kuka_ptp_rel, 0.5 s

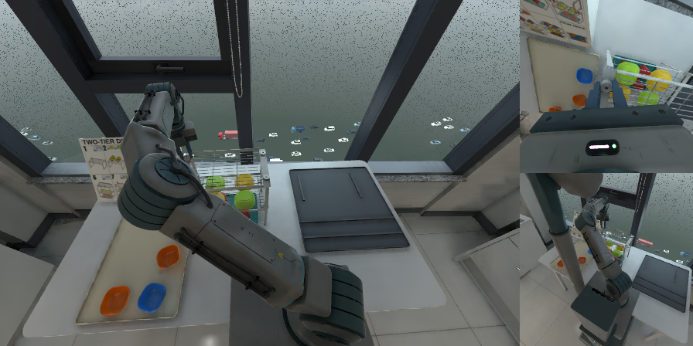R joints -71 55 -67 71 49 84 172, 534 383 300, 0 -1 -100, 33 -95 0, 20. Torso joints 531. Base. Camera 1 146 790, 66 -4 -75, -6 -100 0

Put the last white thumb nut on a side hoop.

PTP_REL {A1 -0.28, A2 0.14, A3 -0.40, A4 0.18, A5 0.23, A6 -0.03, A7 -0.10}
GRIP(34.9)
